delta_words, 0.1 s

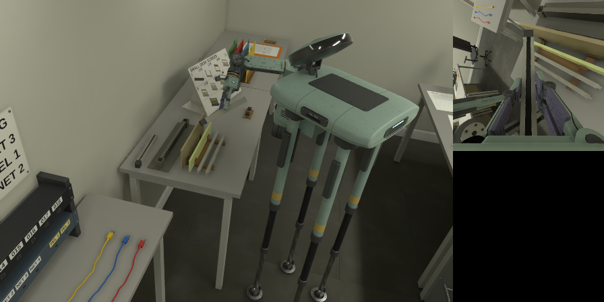R 64 942 1652, -19 71 -68, -26 64 73, 24. Base. Camera 1188, 5 59 80, 100 -8 0

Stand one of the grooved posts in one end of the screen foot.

R left 25 up 2 near 15 tipnear 2 cw 7 tipright 7 close 11 B500500500
